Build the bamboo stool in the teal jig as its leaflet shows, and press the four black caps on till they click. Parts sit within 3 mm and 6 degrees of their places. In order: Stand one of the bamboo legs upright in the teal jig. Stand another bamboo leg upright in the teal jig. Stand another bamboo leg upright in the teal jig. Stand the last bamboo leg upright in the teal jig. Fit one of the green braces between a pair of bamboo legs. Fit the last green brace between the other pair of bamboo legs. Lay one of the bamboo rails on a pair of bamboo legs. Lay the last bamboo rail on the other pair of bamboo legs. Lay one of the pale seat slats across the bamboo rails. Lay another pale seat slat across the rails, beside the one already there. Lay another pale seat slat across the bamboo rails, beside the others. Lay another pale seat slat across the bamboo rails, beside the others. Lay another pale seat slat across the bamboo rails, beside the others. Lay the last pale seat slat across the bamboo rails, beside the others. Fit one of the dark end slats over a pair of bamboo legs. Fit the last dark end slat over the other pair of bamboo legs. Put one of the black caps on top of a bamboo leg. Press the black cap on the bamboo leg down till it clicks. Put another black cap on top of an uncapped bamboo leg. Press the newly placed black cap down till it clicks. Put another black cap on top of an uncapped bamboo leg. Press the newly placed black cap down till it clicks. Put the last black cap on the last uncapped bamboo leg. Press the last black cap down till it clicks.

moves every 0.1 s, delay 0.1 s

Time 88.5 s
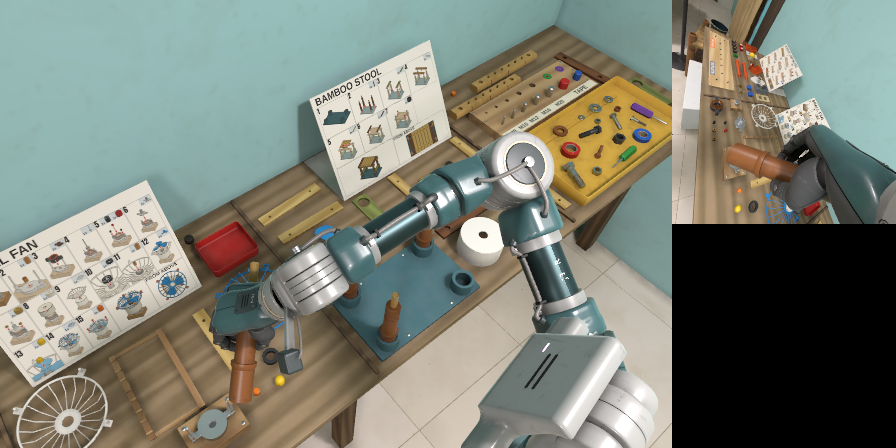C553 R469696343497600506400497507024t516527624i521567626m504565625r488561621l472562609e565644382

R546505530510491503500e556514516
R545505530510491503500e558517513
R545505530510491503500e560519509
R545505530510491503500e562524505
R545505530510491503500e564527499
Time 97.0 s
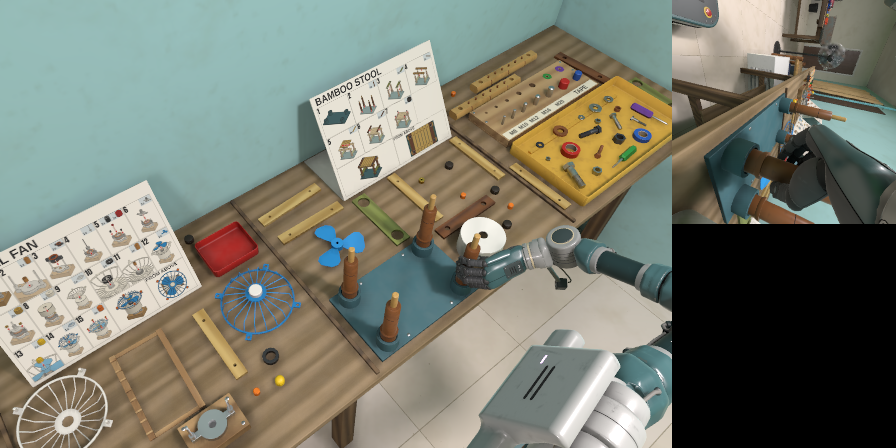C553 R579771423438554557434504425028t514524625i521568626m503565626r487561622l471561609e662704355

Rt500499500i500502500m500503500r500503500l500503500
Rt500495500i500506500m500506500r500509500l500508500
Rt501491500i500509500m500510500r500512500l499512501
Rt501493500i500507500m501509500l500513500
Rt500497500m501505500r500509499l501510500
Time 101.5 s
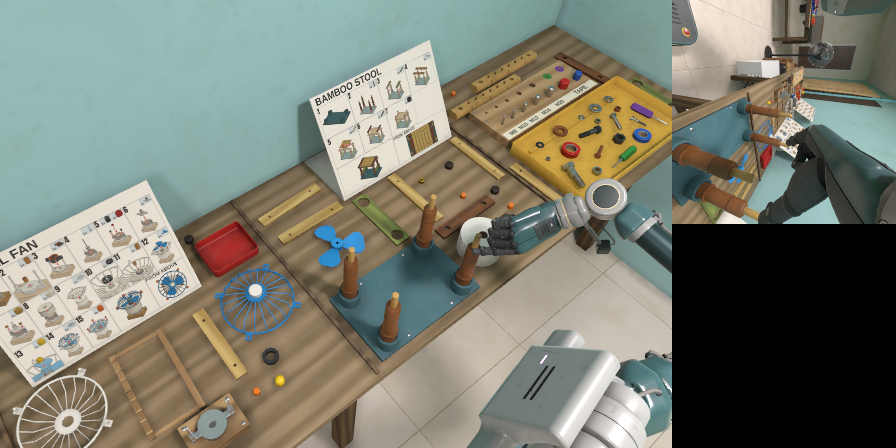C553 R583728415443562554433502426069t515489623i516603625m506544579r490540571l479538569e669701343

Rr500500498l501500498
Rr500500498l501500498
B502498500
Rl500500497 B509492500
R499500500 B519483500
B529474499
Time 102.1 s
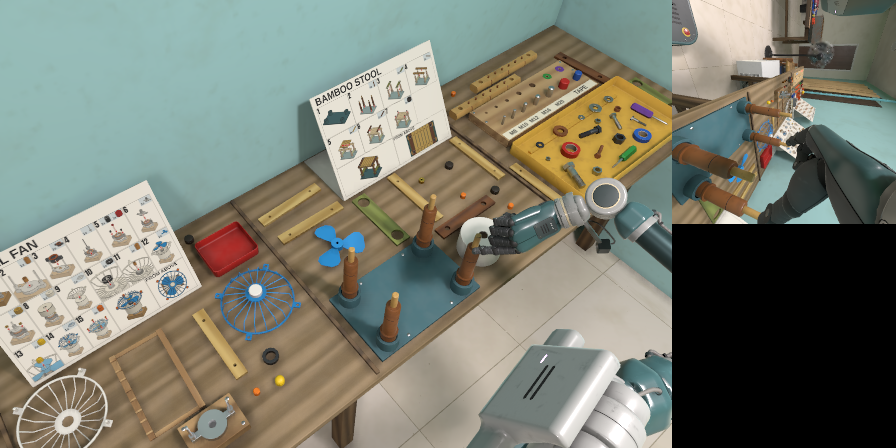C553 R583727416443562554433503426070t516488623i516603625m506544574r490540566l479539561e669701345

B538466499
B544461500
B546459500
B545460499
B542462499
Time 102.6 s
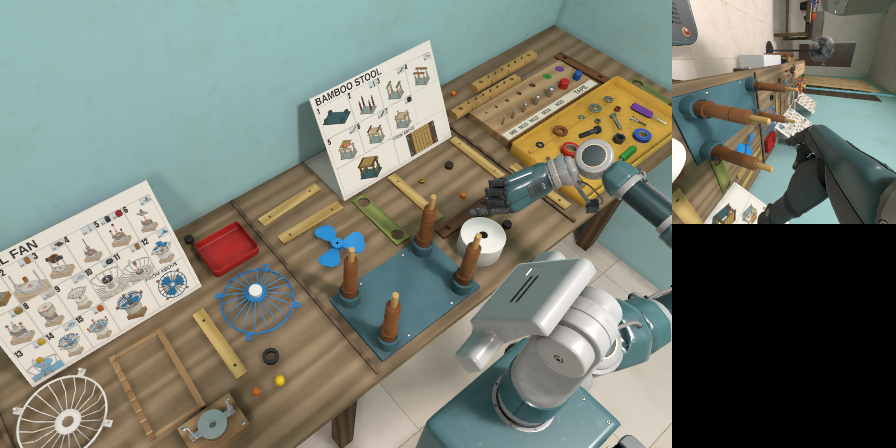C553 R585728444443562554433502426070t516488623i516603625m506544574r490540566l479539560e671701372

B536467499
B528474500
B519483500
B509492500
hold
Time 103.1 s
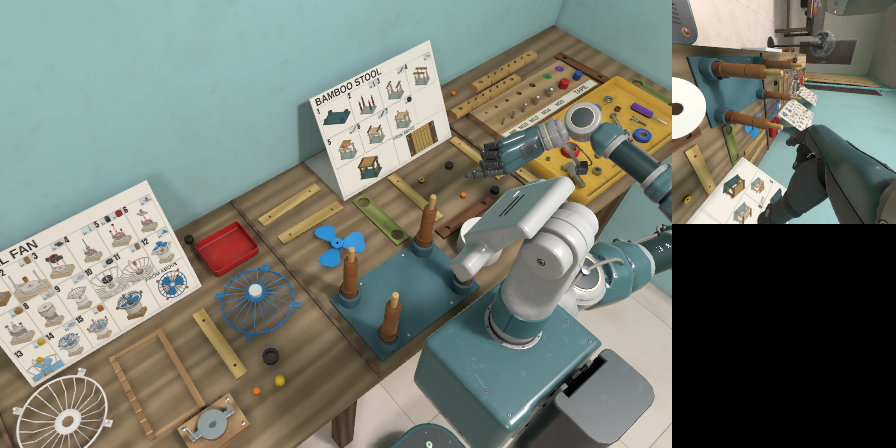C553 R587728469443562554433502426070t516488623i516603625m506544574r490540566l479539560e673701395

hold
hold
hold
hold
hold
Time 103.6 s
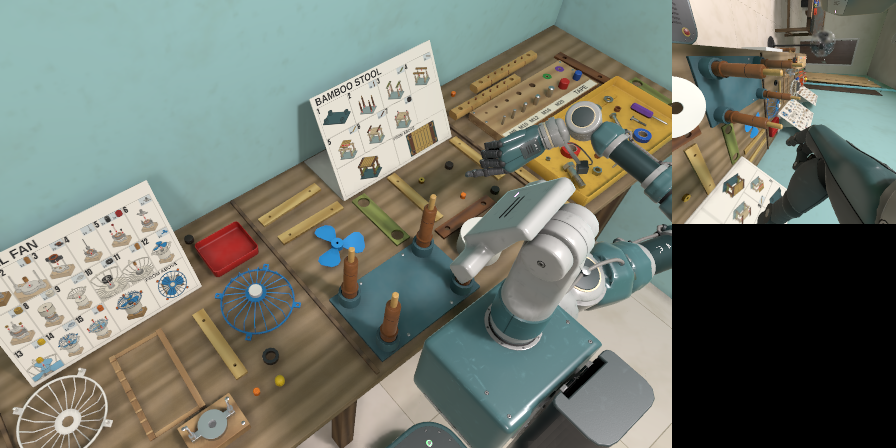C553 R587728468443562554432502426070t516488623i516603625m506544574r490540566l479539560e673701396

hold
hold
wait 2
R499500499t499502501i499499500
R494501500499500499500t499511501i499494501
R486502501497501497500t500515501i500489501
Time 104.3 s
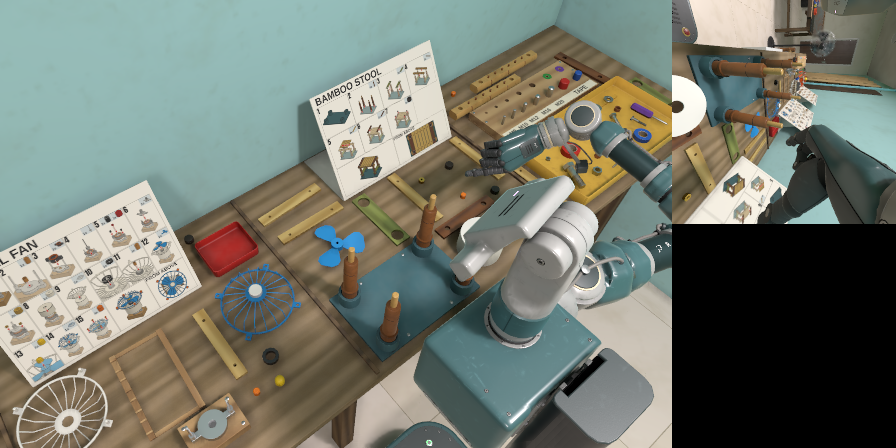C553 R587728469443562554432502426069t515489623i515601625m506544574r490540566l479539560e673701397

R475503502494502494500t500512501i500491500
R466504504491502492500t500507499
R456506506488503490500t500502497i500493491
R450508507487504488500t500506493i500491486
R449511507487504488500t500508489i500496492
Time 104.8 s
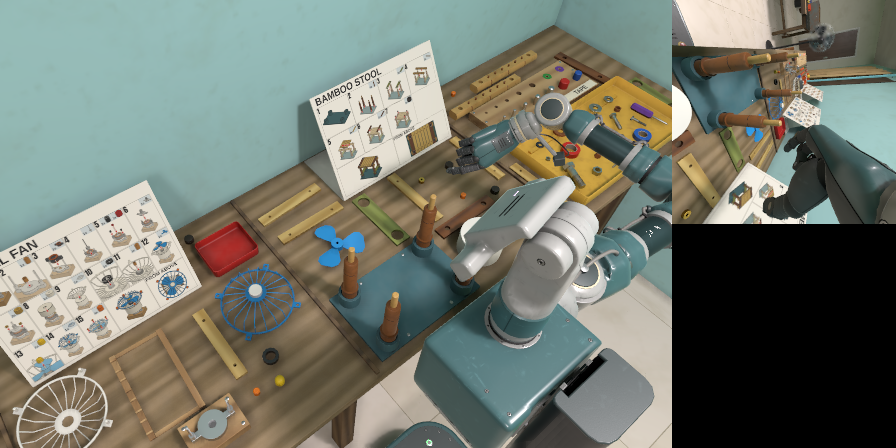C553 R573730471453575546430500428047t515504624i515588625m506544574r490540566l479539560e666696411

R452515507487504488500t500503493i500498492
R458522506486504488500t500503492i500499496
R463529505486504488500t500502500i500497499
R468536504487504488500t500508498i500493499m500500498r500501498l500501498e456498530
R472540504487504488500t500501497i500500499m500499500r500500501l500501500e454500527
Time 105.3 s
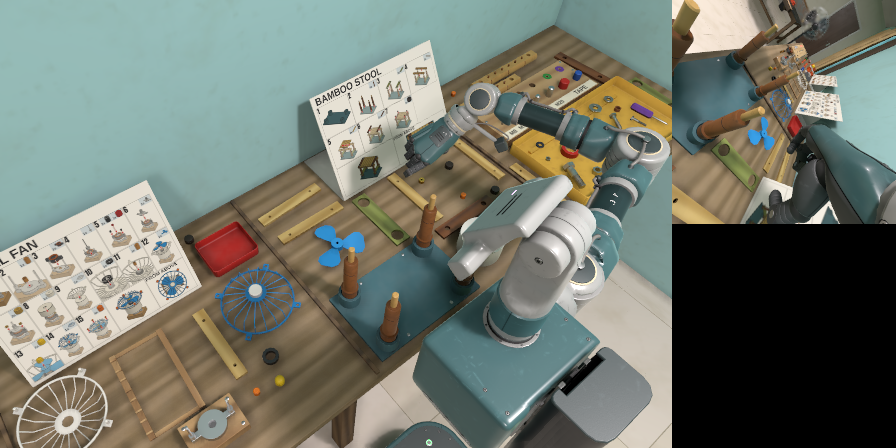C553 R550742475475593526425499434036t515512613i515581612m506544574r490540566l479539560e643692435

R474543503487503489500m500500501r500500501e454505523
R476545503488503489500m500500501l500500501
R480546503491503491500t500499499
R485547502493502494500
R492543500496501496500e474519505
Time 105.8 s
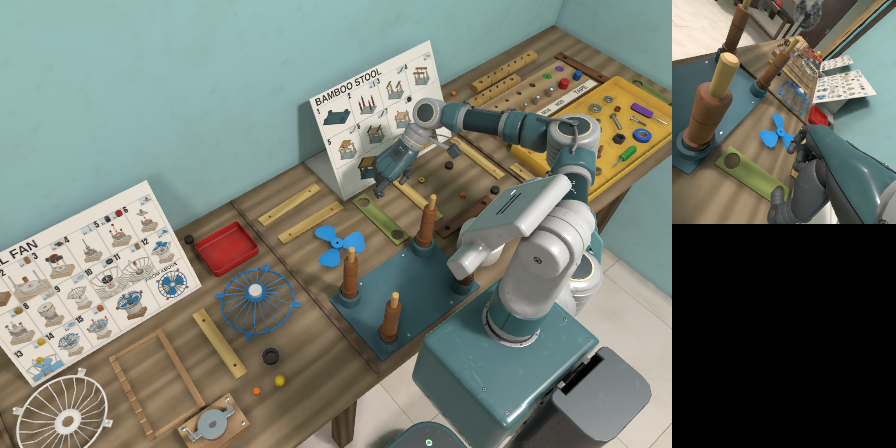C553 R537766477496600504421500438034t515513610i515580611m506544574r490540566l479540560e618696447

R496537499e481515503
R499527499
R500517498
R500508498
hold
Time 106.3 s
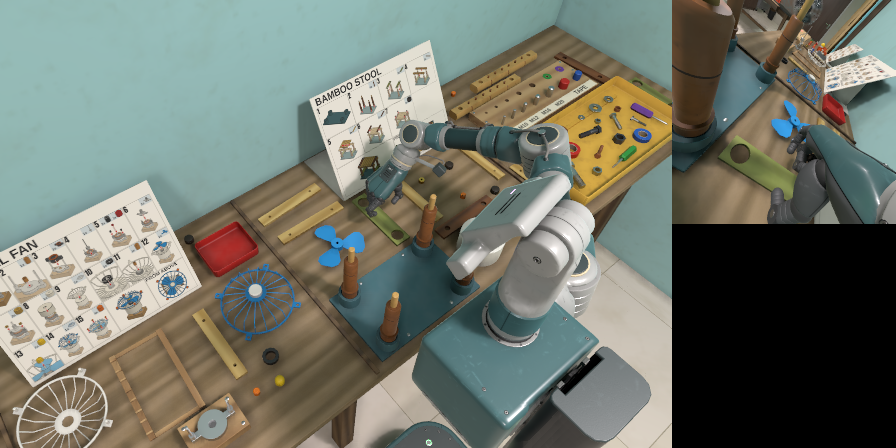C553 R535784477500600500421500439034t515513610i515581611m506544574r490540566l479540560e609703448

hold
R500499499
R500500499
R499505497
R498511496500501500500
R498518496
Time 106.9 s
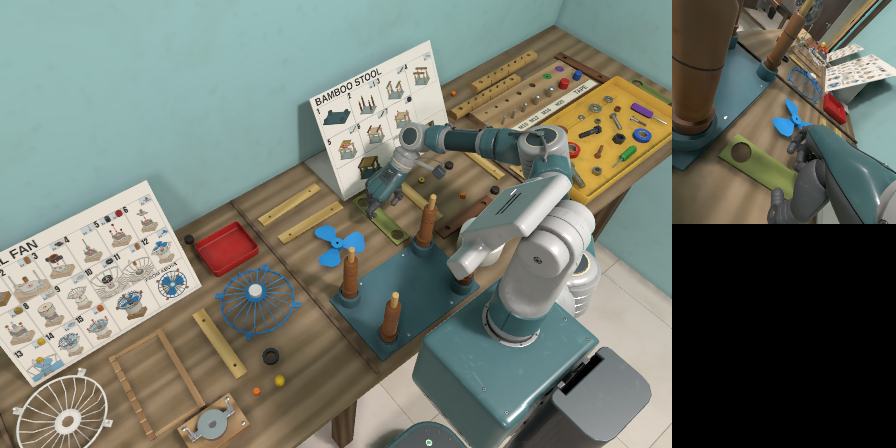C553 R534786477500600500421500439034t515513610i515581611m506544574r490540566l479540560e609704448

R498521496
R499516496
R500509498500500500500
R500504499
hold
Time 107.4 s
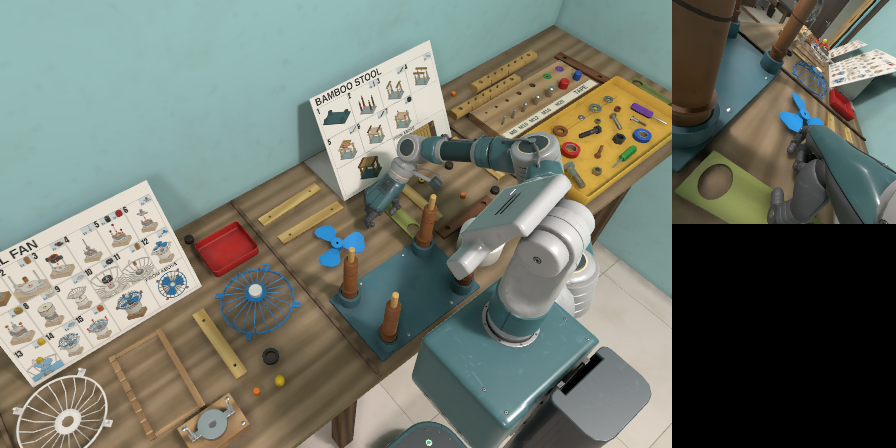C553 R534794476500600500420500440034t516514609i515581611m506544574r490540566l479540560e607709448

hold
R500498498t499499501
R501493498
R505484500t499499501e506490501
R511476503
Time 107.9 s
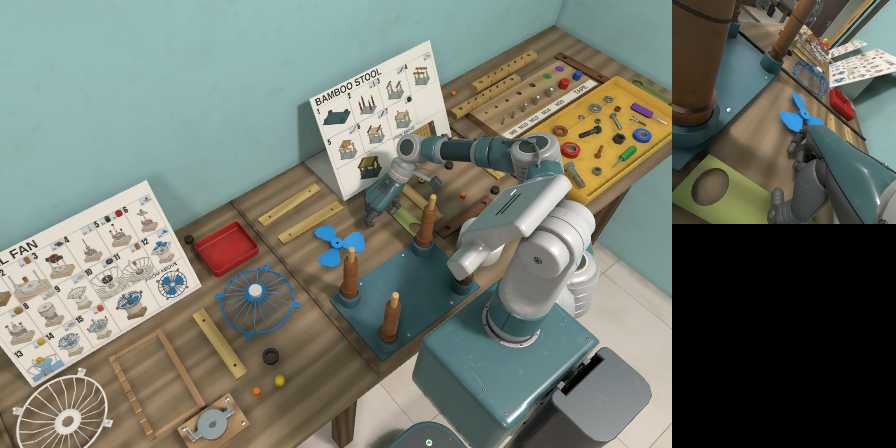C553 R534793476500600500420500440034t515513610i515581611m506544574r490540566l479540560e607709448

R519477508500502500500
R524483510
R522490509500502500500
R515495507
R508498503
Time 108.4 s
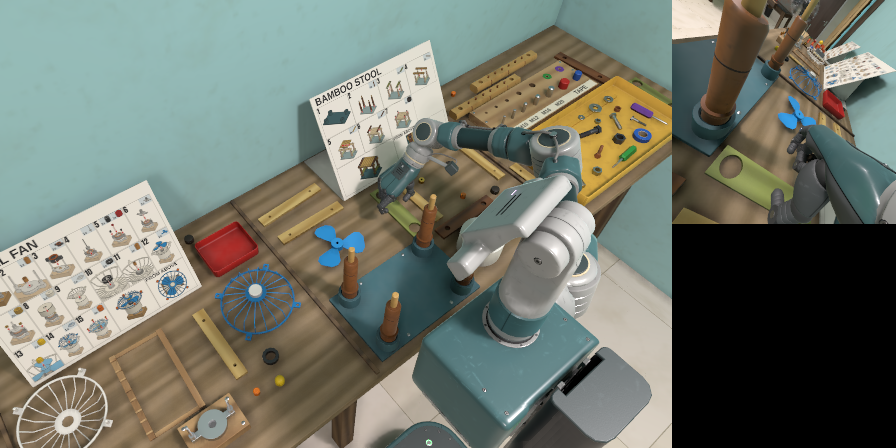C553 R544783481500600500418500442035t515513610i515581611m506544574r490540566l479540560e616703447

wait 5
R500499498
hold
R500499498
hold
hold
R501506499
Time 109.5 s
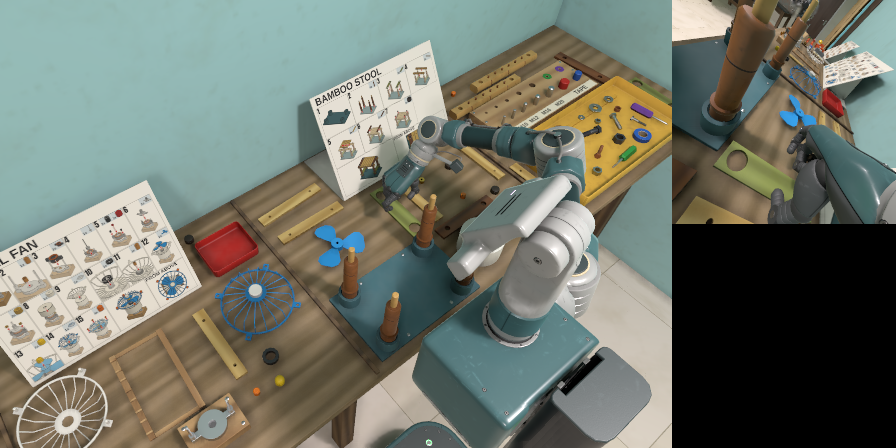C553 R545783481500600500418500442035t515513610i515581611m506544574r490540566l479540560e617703447

R502513499
R503520499e491509502
R502523500500499500500
R501518499
R500511498
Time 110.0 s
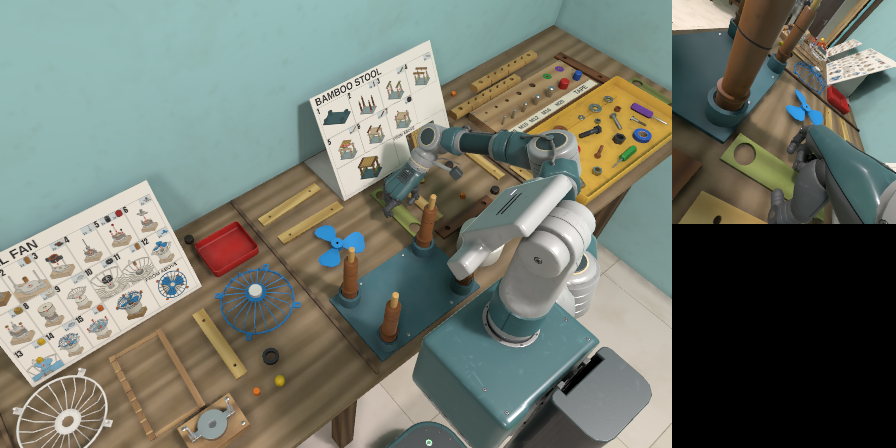C553 R546791482500600500419500442035t515513610i515581611m506544574r490540566l479540560e614707447

R500504499
hold
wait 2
R500500498
R500502498
R501504498
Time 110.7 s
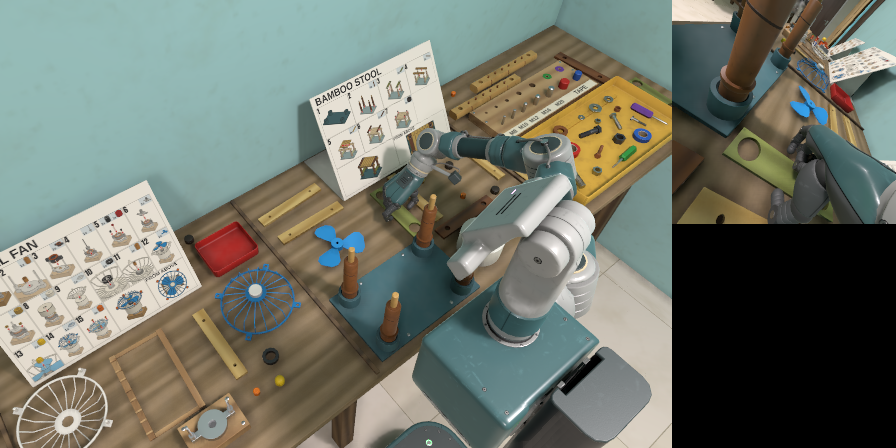C553 R546794482500600500419500441035t515513610i515581611m506544574r490540566l479540560e613709447

R500504499
R500499498
Rt501500500
hold
hold
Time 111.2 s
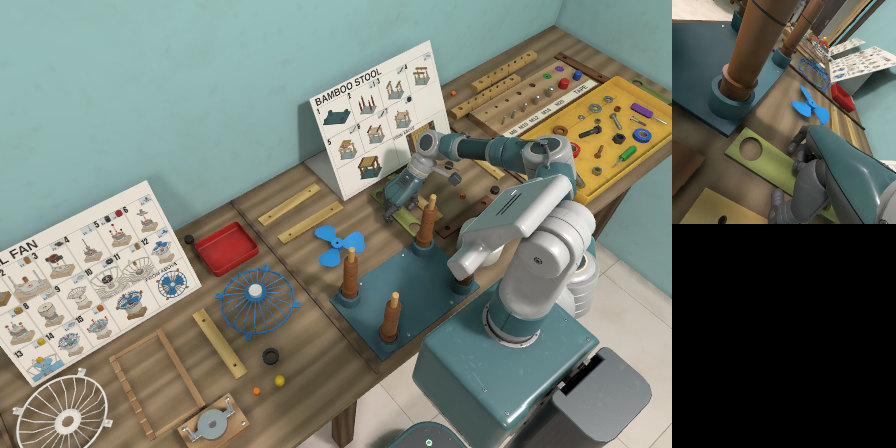C553 R547795482500600500419500441034t515513610i515581611m506544574r490540566l479540560e613709447

hold
R500499499
Rt500502498i500498497
Rt501505497i501495497
Ri501495498
Rt501505498i501496499
Rt500504499i500495500
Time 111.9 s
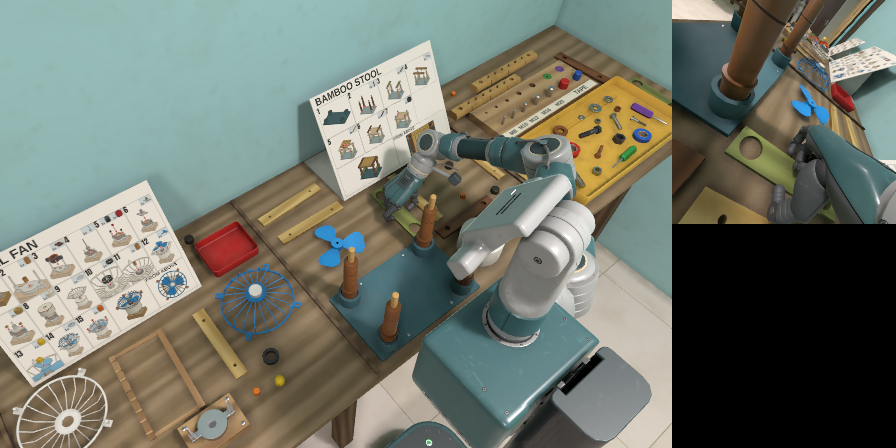C553 R547795482500600500419500441028t516517607i516576608m506544574r490540566l479540560e613709447

Ri500495500
Rt500501500i500498500
Rt500504499i501497498m500500498r500500498l500500498
Rm500500497r500500497
Rt500505499i501496499m500500497l501500497
Ri500495499m500500497r500500497
Rt500506499i500494499m500500497r500500497l501500498
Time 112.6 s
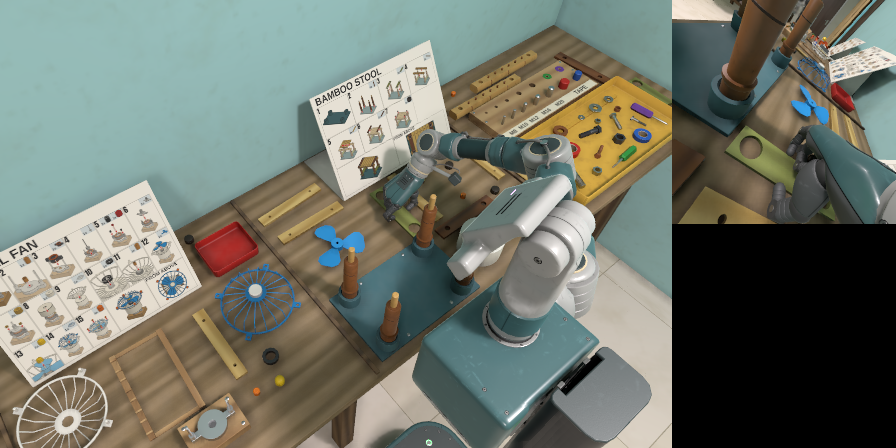C553 R547795482500600500419500441026t517519607i517575607m506544572r490540564l479540558e613709447

Rm500500497l500500498
Ri501493498m500500497r500500497l501499499
Rt500507498
Rl501499499
hold
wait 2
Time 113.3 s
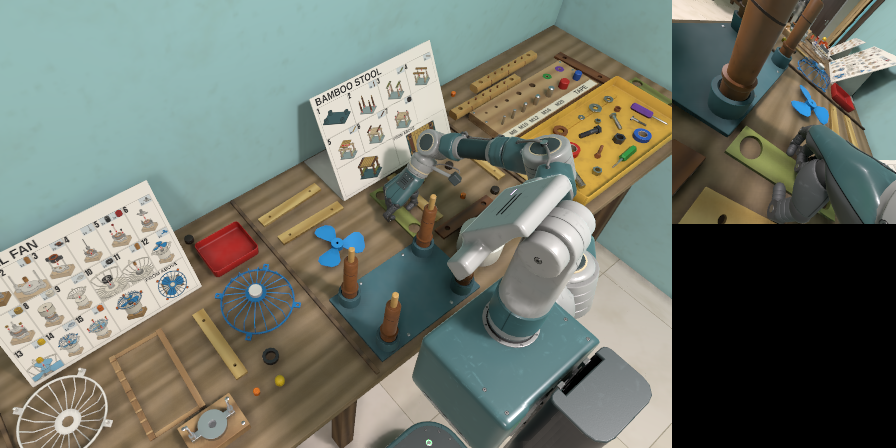C553 R547795482500600500419500441025t516519607i516574608m506544567r491540559l480539554e613709447

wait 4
R499496498
R499491498
R499481500
R499471501
R498460502
R497452503e504479502
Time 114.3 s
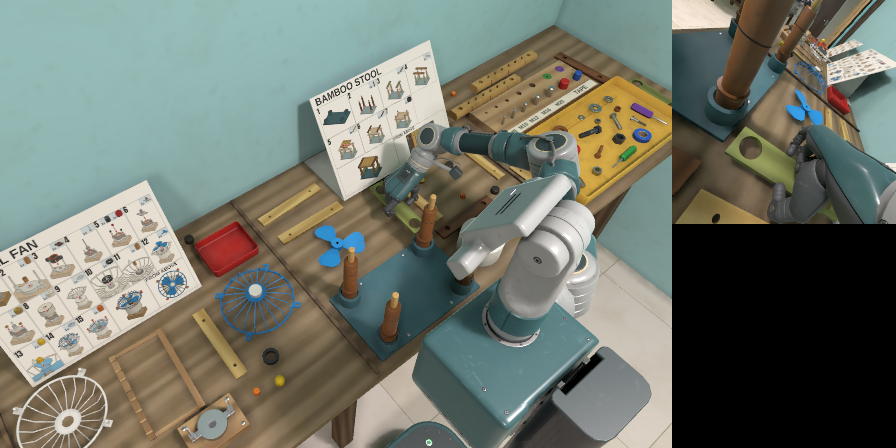C553 R546788482500600500419500441025t516519607i516574608m506544567r491540559l480539554e615706447

R497448502
R497446500
R500446497
R502446494
R504446491
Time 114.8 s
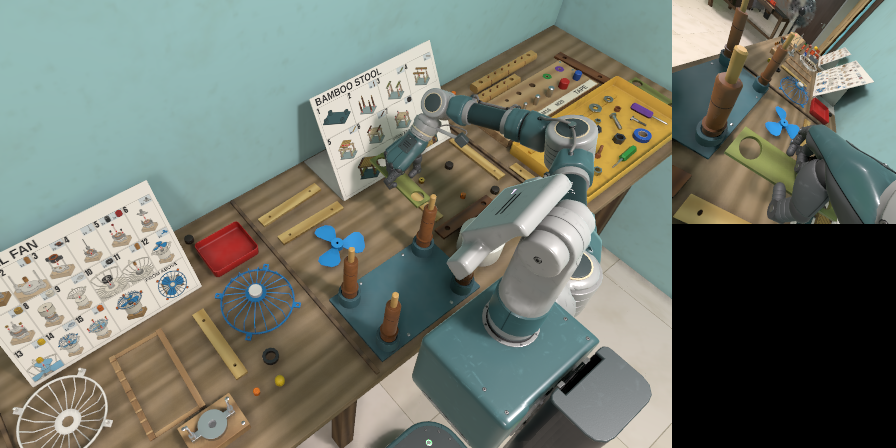C553 R545761483500600500419500441025t516519607i516574608m506544567r491540559l480539554e620695446

R504446488e511478495
R506450485500499499500
R508455482
R512466475
R516476468
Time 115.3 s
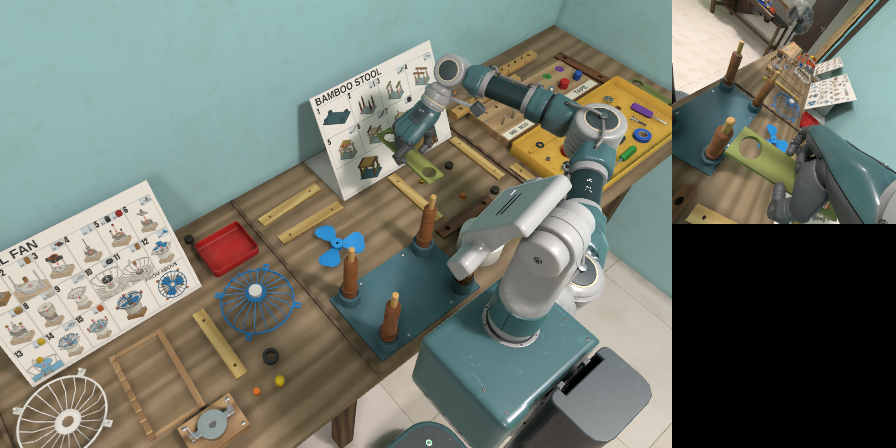C553 R548734477500600500420500441025t516519607i516574608m506544567r491540559l480539554e628685443

R521486460
R523494454499499500500
R524499451
R524502451
R522506454
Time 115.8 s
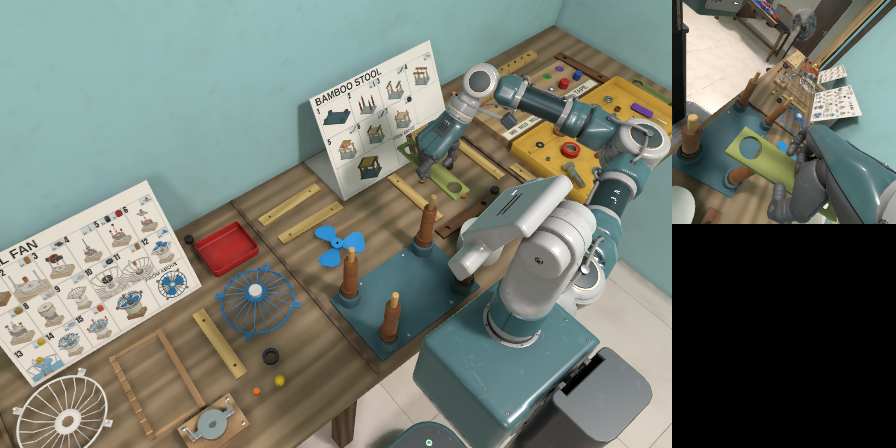C553 R559727455500600500420500440025t516519607i516574608m506544567r491540559l480539554e645688433

R519512459
R515516468499499500500
R511516477
R505514487
R502510494500500500500
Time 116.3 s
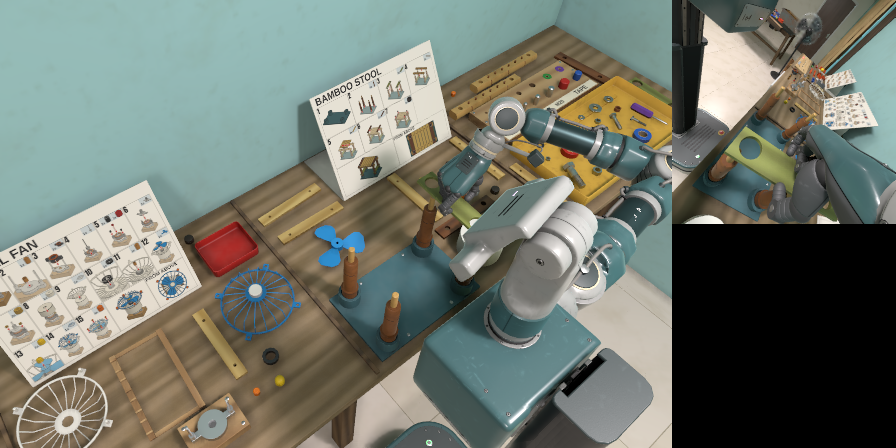C553 R569734436500600500420500439025t516519607i516574608m506544567r491540559l480539554e658693421

R500505498
hold
hold
hold
R501503498499500499500
R502507499498500499500
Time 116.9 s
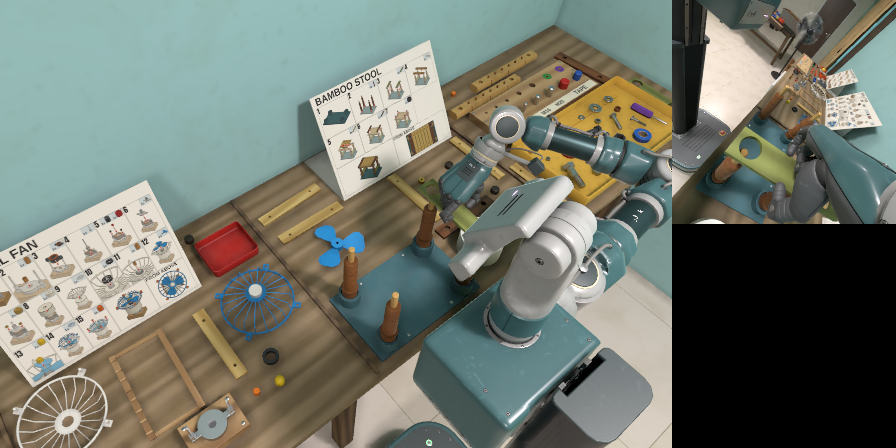C553 R569736435500600500420500439025t516519607i516574608m506544567r491540559l480539554e659693420

R502513499498500499500
R502517499498500499500
R501519498
R500518498
R500514498
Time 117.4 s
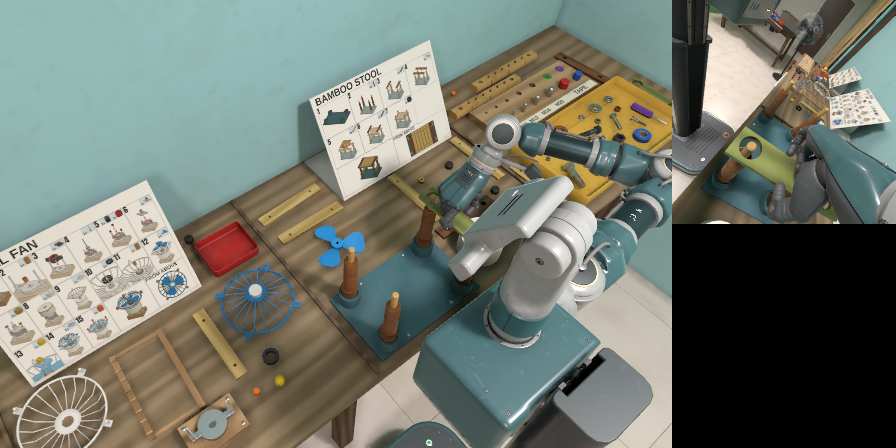C553 R570744435502600496420499439025t516519607i516574608m506544567r491540559l480539554e659694420

R499509499
hold
hold
R500499498
hold
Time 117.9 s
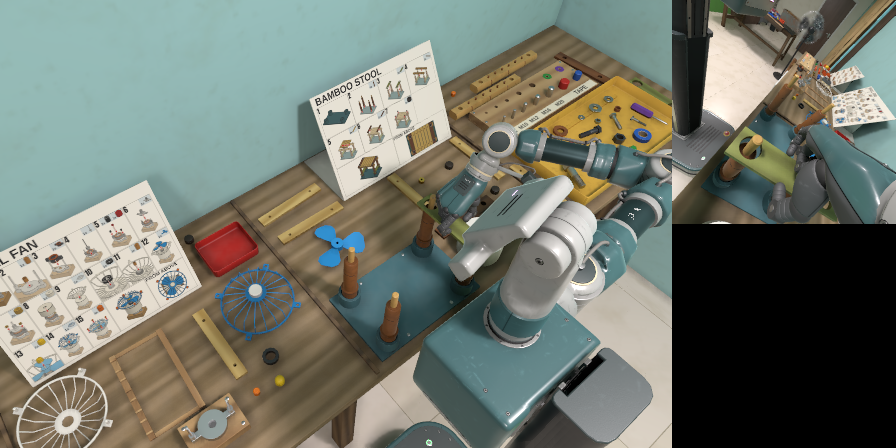C553 R570748435502600496420499439025t516519607i516574608m506544567r491540559l480539554e658694421

hold
R500502499
R500504499500500501500
R500505498
R500504498
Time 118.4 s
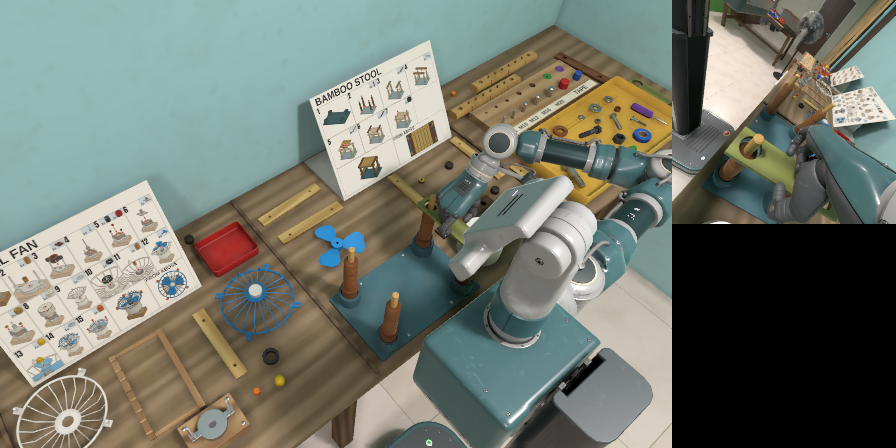C553 R570749435501600496421499439025t516519607i516574608m506544567r491540559l480539554e659694420

R500504498
R500503499
R500502499
hold
hold
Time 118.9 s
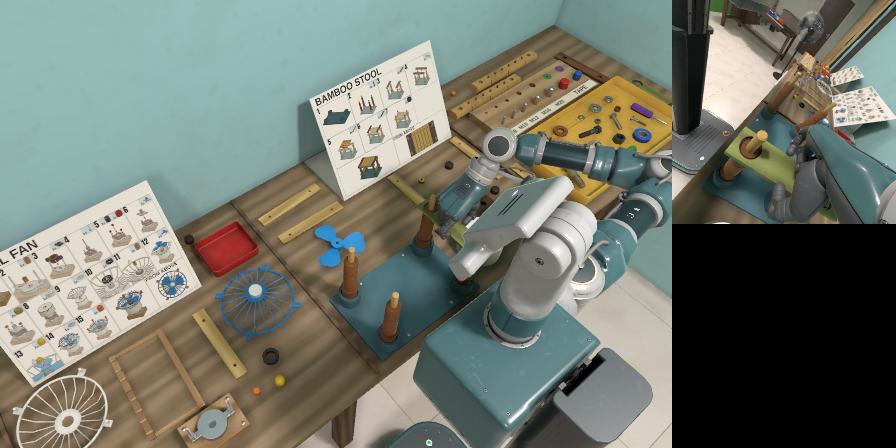C553 R570752435501600496420498439025t516519607i516574608m506544567r491540559l480539554e659694420

R500505498
R500511498501499500500
R500518499
R499524499
R499528499
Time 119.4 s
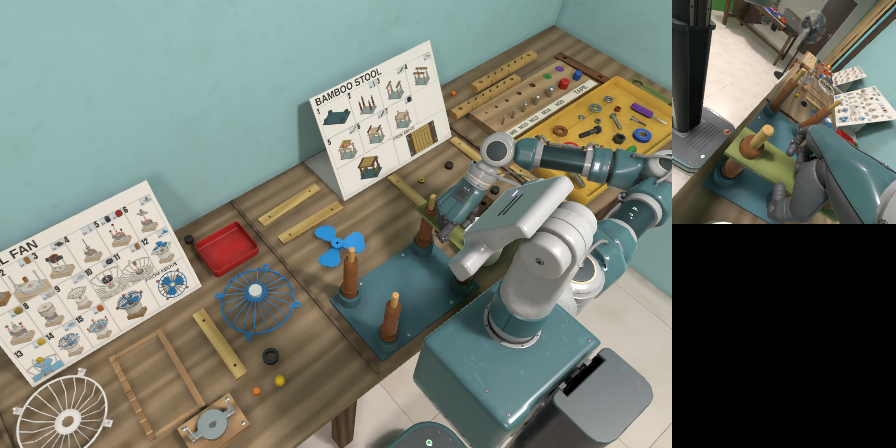C553 R570756435501600497421499439025t516519607i516574608m506544567r491540559l480539554e658694421

R500529498
R500528498
R500526498
R500520499
R500514499
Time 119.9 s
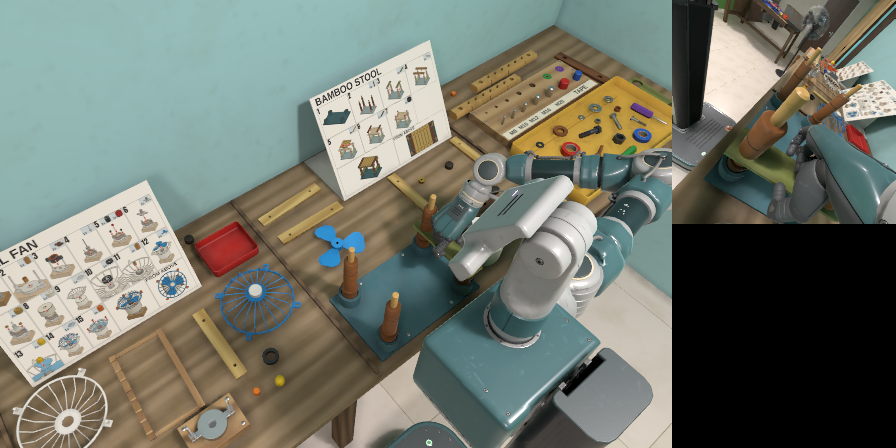C553 R570772435502600497421499439025t516519607i516574608m506544567r491540559l480539554e655696424

R500507498
hold
hold
hold
hold
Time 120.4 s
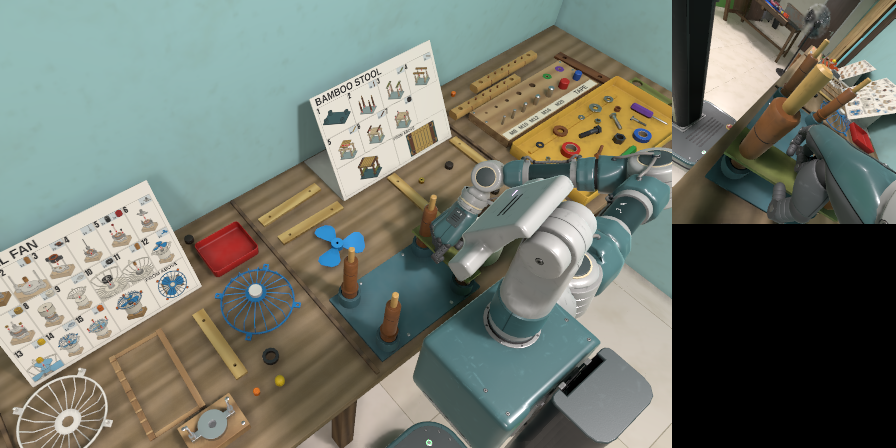C553 R570776435501600497421499439025t516519607i516574608m506544567r491540559l480539554e655696425

R499501499
R499503499
R499504499500500501500
R500504499
R500505498
R500505498
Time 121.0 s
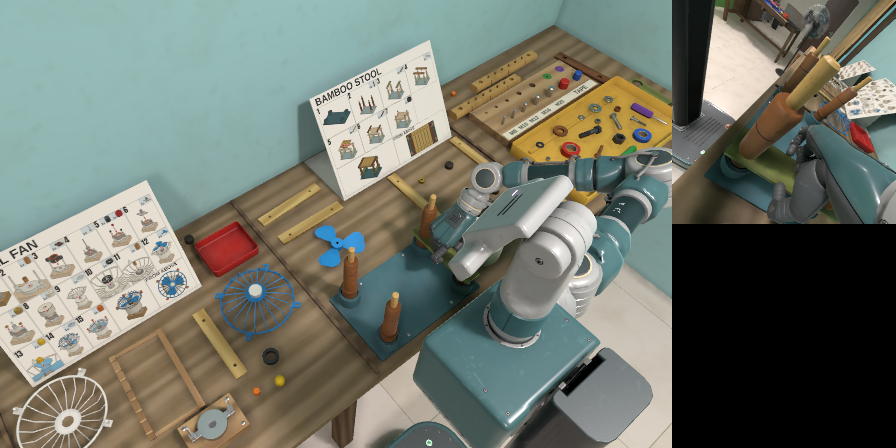C553 R570777436500600497421498439025t516519607i516574608m506544567r491540559l480539554e654697425

R500499499
hold
hold
hold
hold
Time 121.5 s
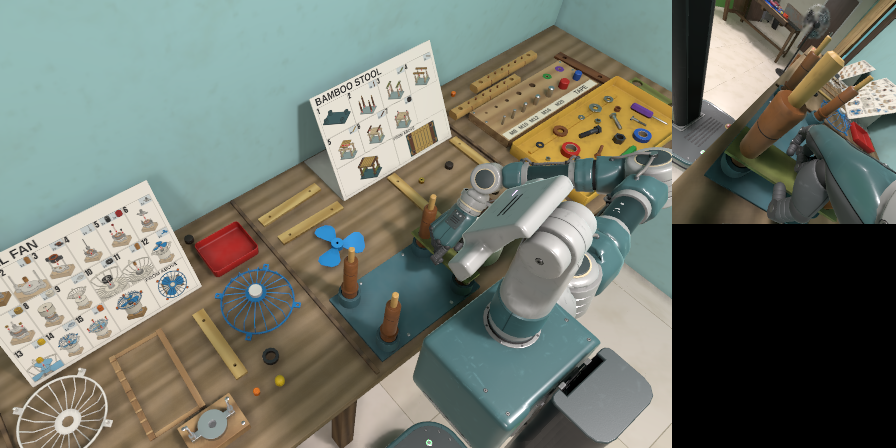C553 R570778436500600497421498439025t517519606i516575608m506544567r491540559l479538554e654697425

hold
Rt500506498i501494498l500499500
Rt500502499i500497499
Rt500499500i500501500l500501500
Rl500501500
Rt500498501i500502500
Rt500497501i500503500
R500500498t499495503i499505503m500500503r500500502l500500502
Rm500500505r500500503l500500503
Rm500500506r500500504l500500503
Rr499501503l500501503
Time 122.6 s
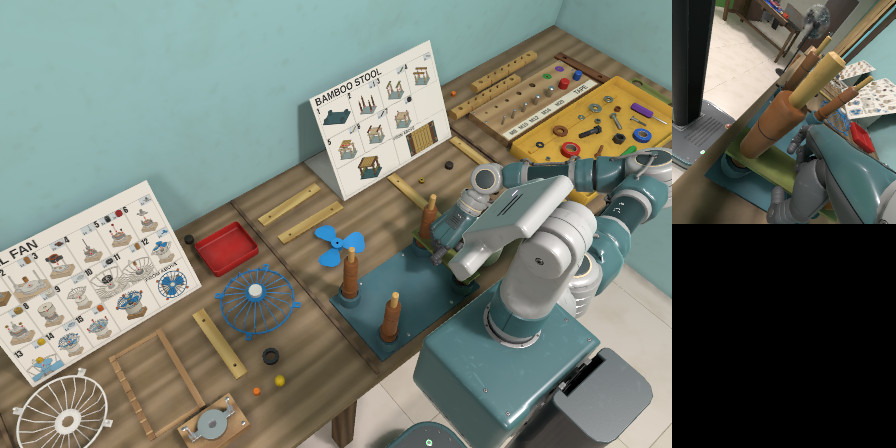C553 R570778435500600497421498439033t516514609i516580610m506544569r491540561l479539556e654697425

Rr499501503l500500502
Rm500500501r500500502
Rm500500501r500500502l501500501
hold
Rr500500501
R499499499t500498503i500501503
R499496499t500494509i500507511
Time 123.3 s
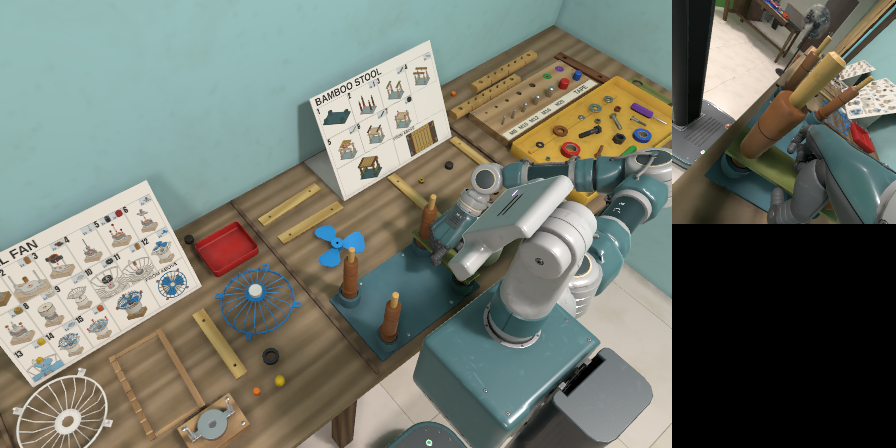C553 R570778435500600497421498439034t516513610i515581610m506544574r490541566l479539559e654697425

R500491499t500490513i500511514
R500482498t500485511i500515510
R500473498t499485506i500515503
R500462499t502488502
R500454499t500494500
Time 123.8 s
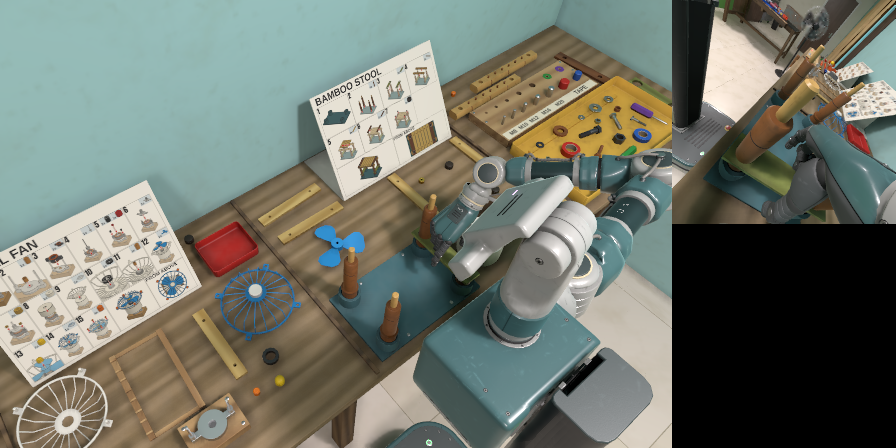C553 R570771435500600497421498439060t515497624i515599625m506544574r490540566l479539559e656696423

R499450499t500497499
R500449499500500499500
R501452501500502499500
R503457505500504499500
R506467513500507500500
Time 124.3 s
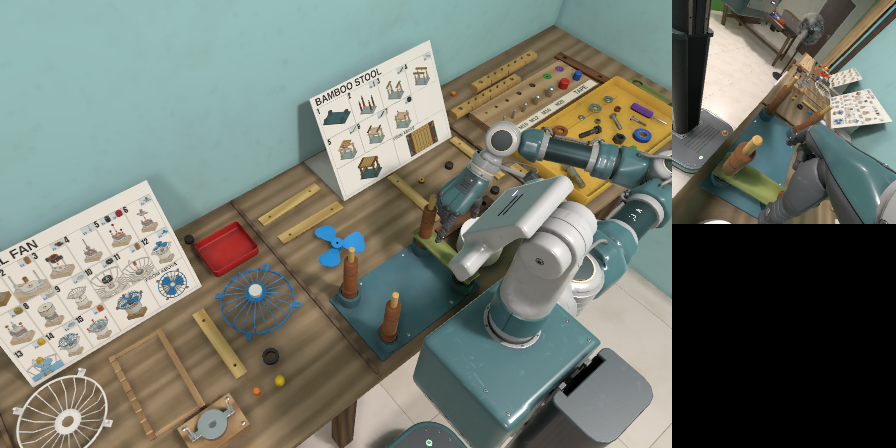C553 R570745436501600497420499440069t515490624i515604624m506544574r490540566l479539559e659694420

R509477520500510500500
R513488527500514500500
R516495532501516500500
R518499535501517499500
R517501535501518499500
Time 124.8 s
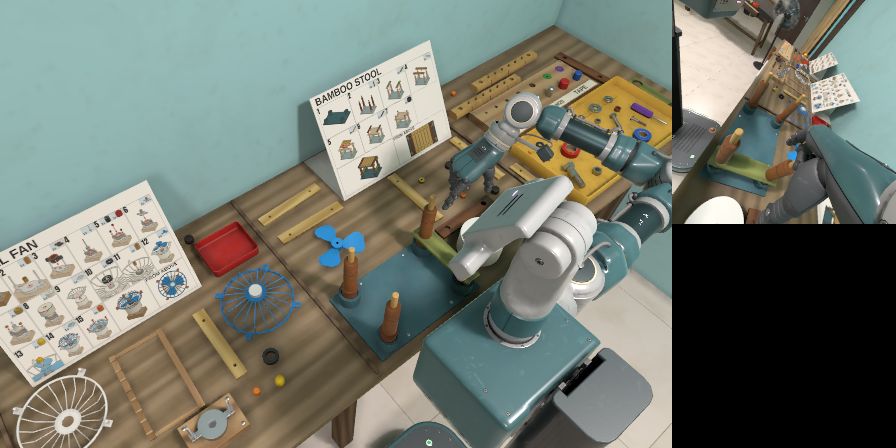C553 R576734448500600497409499458069t515490623i515604624m506544574r490540566l479539559e662694416

R516505534501519500500
R516509532502518500500
R515515530502518500500
R514519529502518500500e502503497
R512520525501516499500e501504498
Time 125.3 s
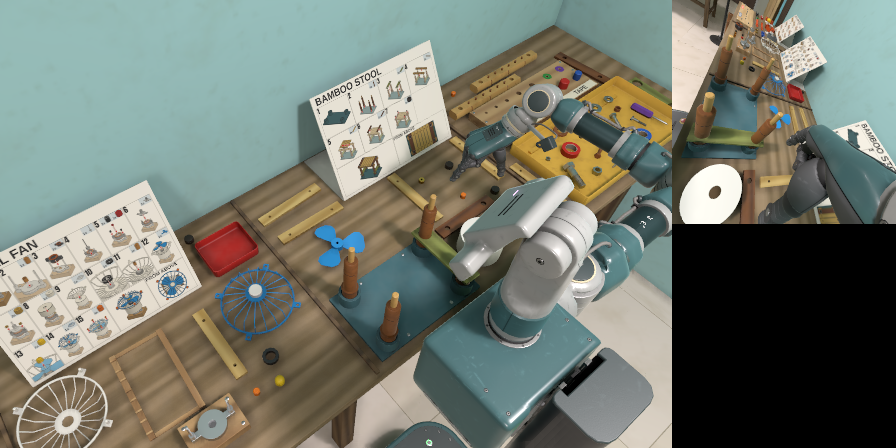C553 R585738467500600499400500490069t515490623i515604624m506544574r490540566l479539559e664694414

R510518520501513499500
R507513514501510500500
R504508508501507500500
R502503503
R501501500
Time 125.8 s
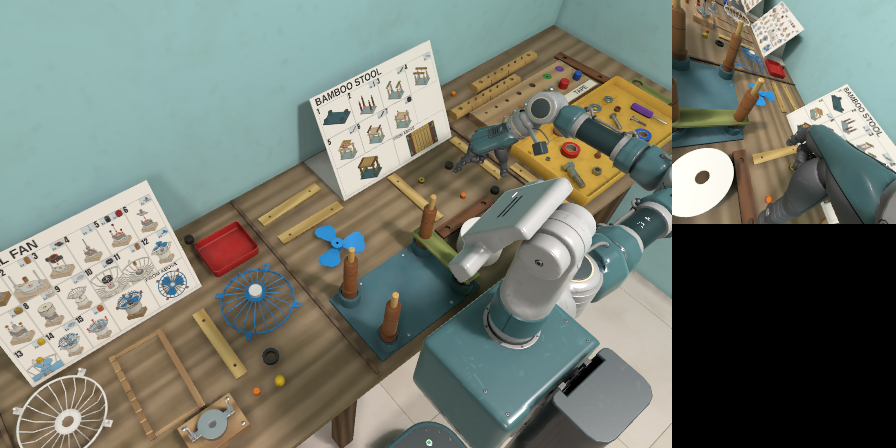C553 R591747477500600499401500513069t515490623i515604624m506544574r490540566l479539559e664695413

hold
hold
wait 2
B500499500
B500496500
B500493500
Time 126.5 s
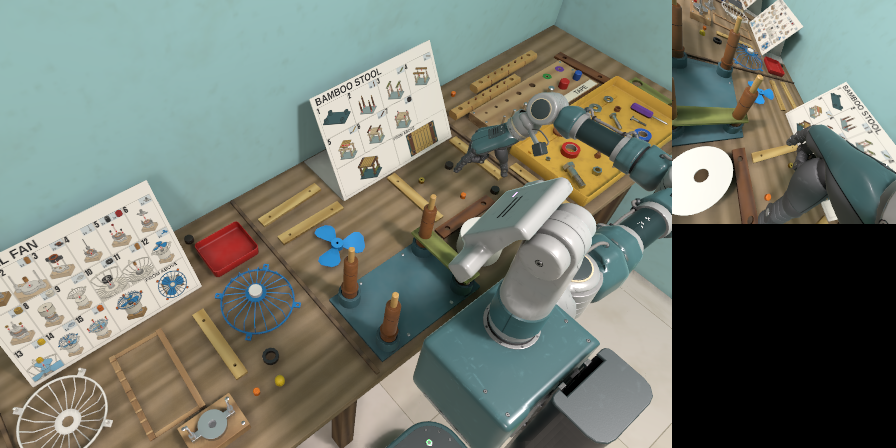C553 R591747478500600500401500513069t515490623i515604624m506544574r490540566l479539559e664695414

B499489500
B499486500
B499483500
B499480500
B499477500
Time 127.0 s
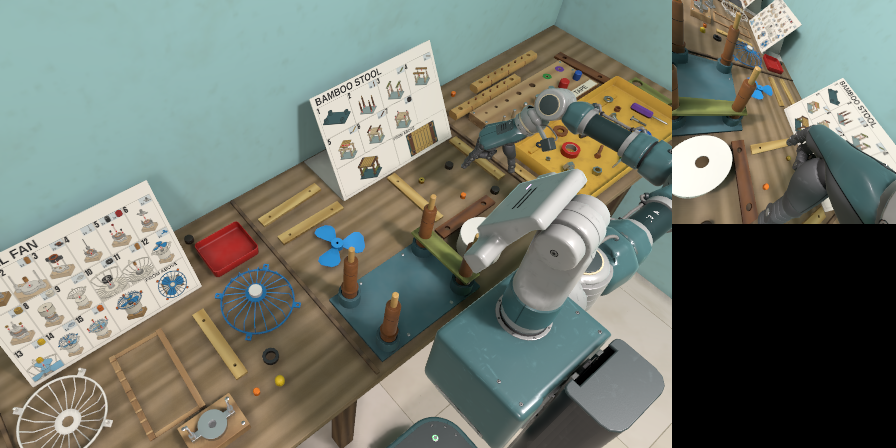C553 R597747482500600500401500513069t515490623i515604624m506544574r490540566l479539559e669695417

B499474500
B498471500
B498468500
B498465500
B498463500
